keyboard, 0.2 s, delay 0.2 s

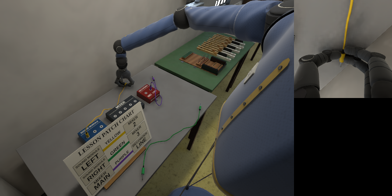R -145 879 1067, 2 99 17, -99 0 16, 6, tips 0 -16 158, 15 12 160, -15 13 161. Base. Camera 1665, 2 69 73, 100 -4 0

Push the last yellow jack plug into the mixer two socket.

> a1 r20 s6 k1 x6 thumb 0 3 -2 index 0 -3 -2 middle 0 -4 -2
